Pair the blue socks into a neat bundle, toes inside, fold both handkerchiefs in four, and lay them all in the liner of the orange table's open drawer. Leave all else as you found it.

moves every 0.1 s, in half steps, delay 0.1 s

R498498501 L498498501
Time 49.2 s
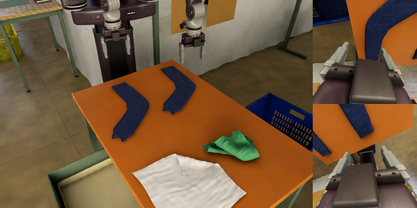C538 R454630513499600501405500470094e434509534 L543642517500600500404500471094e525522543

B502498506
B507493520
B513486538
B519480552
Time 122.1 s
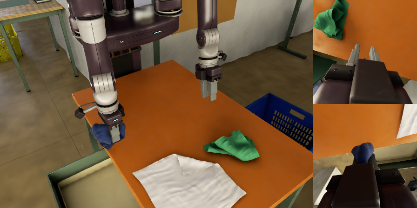C538 R461654402500600500553500415020e457528418 L552643442509597476450525583033e537522477

R408516447 L516516463469502479500
R405524444 L513516460466502482500
R417540452 L515518461466504482500
R438568466 L517518462465504480500
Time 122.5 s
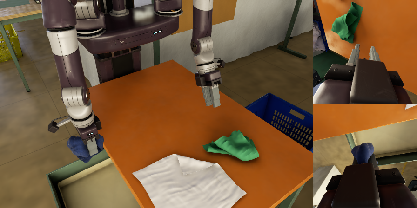C538 R443659391501600501553500415020e442533413 L555647434522587456457549576033e536528475

R461592478 L517518462466504482500
R480606488 L517518462466504482500
R490606495 L516518463465502480500
R497602500 L516518463465502480500
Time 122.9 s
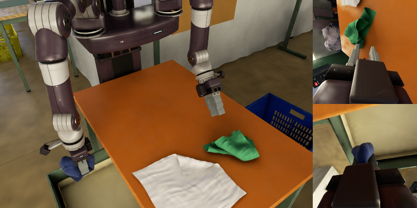C538 R435679386500600501553501415020e435552408 L559651425531570436467571562033e537540471

R500592503e500558497 L514518464466502482500e519578429
R503572503 L513516466469502482500
R503552503 L511518473470502483500
R503522500
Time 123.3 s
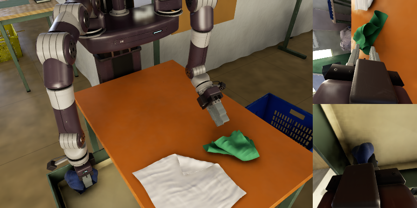C538 R435697386500600501553500415020e434571406 L561655417539550423478586545033e538555462

L500498500
hold
R500498503
hold
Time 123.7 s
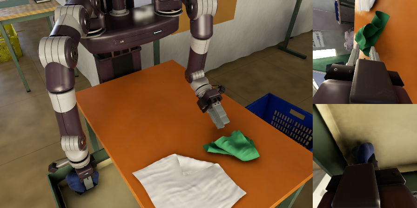C538 R435698386500600500553500415020e434574406 L562655416539546420480589541033e539561461

hold
hold
R500498503500500500540
R500498503500500500540
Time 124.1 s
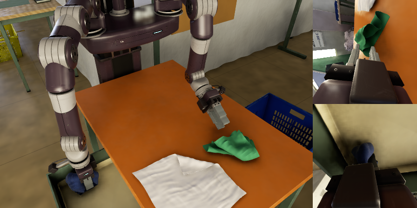C538 R435698386500600500553500415027e434574406 L562656416539546420480589541033e539561461

R501498502500500500524
hold
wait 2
R500496503
hold
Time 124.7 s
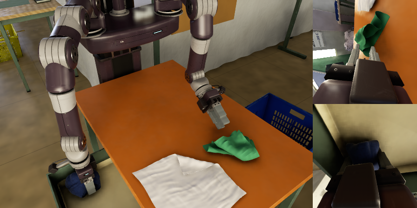C538 R435699386500600500553500415065e434574406 L562656416539546420480589541033e539561461

hold
hold
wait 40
R501480502 L501498502
R502446499 L503498497
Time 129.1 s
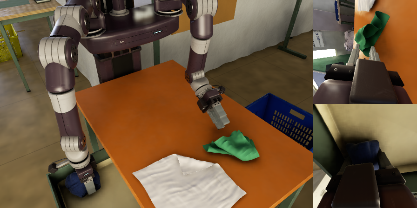C538 R435697386500600500553500415065e434573406 L562656416539546420480589541033e539561461

R504414499 L505500496
R510394499 L505500496
R519386504 L503500495
R530388511 L503500495
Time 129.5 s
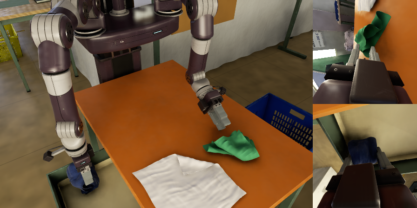C538 R436680385500600499553499415065e435558406 L562656415539546420480589541033e539561461

R543398516500506500500 L503500495
R552412521500520500500 L503502495
R556438523503536500500 L503502495
R558466522503548500500 L505502493
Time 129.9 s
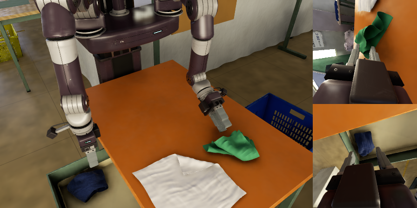C538 R447659389500600499541499409065e444535411 L563657413539546420480589541033e539562461

R558486522502556499500 L505502493
R561492522500560497500 L505502493
R558492522502560499500 L505502493
R558490522502560499500 L505502493
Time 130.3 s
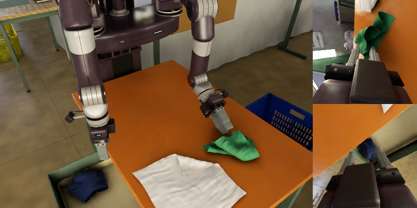C538 R459657393500600500500500400065e454533413 L564658411539546420480589541033e539562461

R559490523502560499500 L505502493
R559490523499560498500 L505502493
R558492522499560498500 L505504493
R558492522502560499500 L503502495
